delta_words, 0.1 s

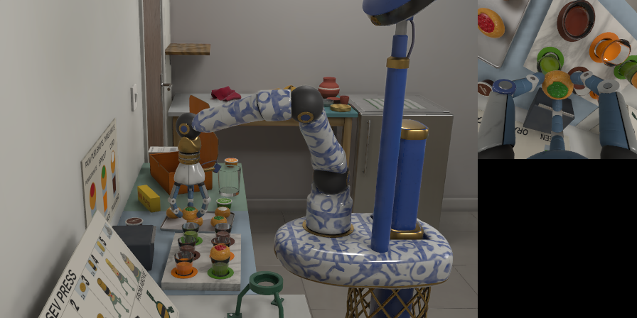R -132 619 1478, 0 100 0, 4 0 -100, 46, tips 0 -31 147, 27 16 146, -27 16 147. Base. Camera 747, 0 30 95, 100 -1 0

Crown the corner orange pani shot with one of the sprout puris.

R left 1 near 54 close 15t500501499i497498499m503499499 B500500500
